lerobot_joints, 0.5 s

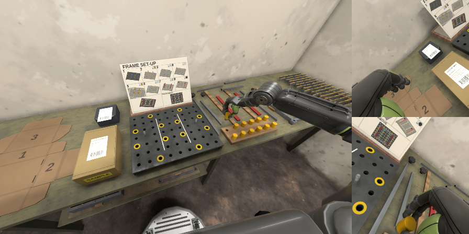R joints 81 78 -83 110 68 -56 33, 490 -363 965, 1 1 -100, 100 8 1, 18, tips 15 31 124, 24 64 125, 6 63 124, -10 40 59, -21 40 53. L joints 74 107 -34 120 104 -87 20, 302 429 1180, 0 0 -100, -100 0 0, 96, tips 15 12 123, 21 -106 124, 4 -106 125, -13 -107 122, -28 -104 102. Torso joints 418. Base. Head -10 45. Camera 100 -15 1390, 70 -12 -71, -18 -98 0
{"right_j1.pos": 80.7, "right_j2.pos": 77.6, "right_j3.pos": -82.6, "right_j4.pos": 109.6, "right_j5.pos": 68.4, "right_j6.pos": -56.4, "right_j7.pos": 33.2, "right_grip.pos": 18, "right_thumb_x.pos": 14.6, "right_thumb_y.pos": 30.9, "right_thumb_z.pos": 123.6, "right_index_x.pos": 24.2, "right_index_y.pos": 63.5, "right_index_z.pos": 125.3, "right_middle_x.pos": 6.1, "right_middle_y.pos": 63.4, "right_middle_z.pos": 124.1, "right_ring_x.pos": -9.7, "right_ring_y.pos": 40.0, "right_ring_z.pos": 58.6, "right_little_x.pos": -21.2, "right_little_y.pos": 39.5, "right_little_z.pos": 52.8, "left_j1.pos": 74.3, "left_j2.pos": 107.1, "left_j3.pos": -34.4, "left_j4.pos": 120.4, "left_j5.pos": 103.7, "left_j6.pos": -86.8, "left_j7.pos": 20.0, "left_grip.pos": 100, "left_thumb_x.pos": 15.1, "left_thumb_y.pos": 12.0, "left_thumb_z.pos": 123.1, "left_index_x.pos": 21.1, "left_index_y.pos": -105.7, "left_index_z.pos": 124.2, "left_middle_x.pos": 4.0, "left_middle_y.pos": -106.2, "left_middle_z.pos": 125.3, "left_ring_x.pos": -12.5, "left_ring_y.pos": -106.9, "left_ring_z.pos": 121.5, "left_little_x.pos": -28.1, "left_little_y.pos": -104.4, "left_little_z.pos": 102.2, "t1.pos": 418.2, "forward.pos": 0.0, "left.pos": 0.0, "turn_left.pos": 0.0, "pan.pos": -10.1, "tilt.pos": 44.9}

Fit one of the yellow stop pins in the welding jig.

{"right_j1.pos": 86.3, "right_j2.pos": 59.0, "right_j3.pos": -85.9, "right_j4.pos": 106.0, "right_j5.pos": 63.9, "right_j6.pos": -62.9, "right_j7.pos": 44.0, "right_grip.pos": 3, "right_thumb_x.pos": 16.9, "right_thumb_y.pos": 44.6, "right_thumb_z.pos": 119.6, "right_index_x.pos": 22.8, "right_index_y.pos": 55.5, "right_index_z.pos": 123.0, "right_middle_x.pos": 6.0, "right_middle_y.pos": 57.4, "right_middle_z.pos": 121.9, "right_ring_x.pos": -9.8, "right_ring_y.pos": 40.8, "right_ring_z.pos": 57.3, "right_little_x.pos": -21.1, "right_little_y.pos": 40.3, "right_little_z.pos": 51.6, "left_j1.pos": 74.3, "left_j2.pos": 106.9, "left_j3.pos": -34.0, "left_j4.pos": 120.2, "left_j5.pos": 103.7, "left_j6.pos": -87.1, "left_j7.pos": 20.0, "left_grip.pos": 100, "left_thumb_x.pos": 15.0, "left_thumb_y.pos": 12.0, "left_thumb_z.pos": 123.1, "left_index_x.pos": 21.1, "left_index_y.pos": -105.6, "left_index_z.pos": 124.2, "left_middle_x.pos": 4.0, "left_middle_y.pos": -106.2, "left_middle_z.pos": 125.3, "left_ring_x.pos": -12.6, "left_ring_y.pos": -106.9, "left_ring_z.pos": 121.5, "left_little_x.pos": -28.2, "left_little_y.pos": -104.3, "left_little_z.pos": 102.2, "t1.pos": 416.9, "forward.pos": 0.0, "left.pos": 0.0, "turn_left.pos": 0.0, "pan.pos": -10.0, "tilt.pos": 44.9}
